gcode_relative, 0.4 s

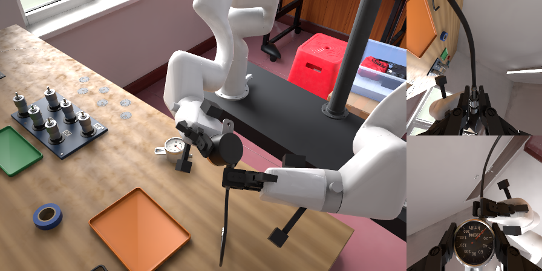R 531 43 243, 39 89 22, -69 44 -57, 59. L 548 102 224, 61 -79 4, 37 33 87, 15. Camera 881 355 730, -51 -52 -69, -71 70 0

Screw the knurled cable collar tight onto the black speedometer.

T1 G91 G1 X-3.1 Y0.7 Z-3.3 A7.5 B6.2 C-5.1 S49.1
T2 G91 G1 X-0.7 Y-1.0 Z-2.9 A-8.1 B-5.3 C5.7 S0.0
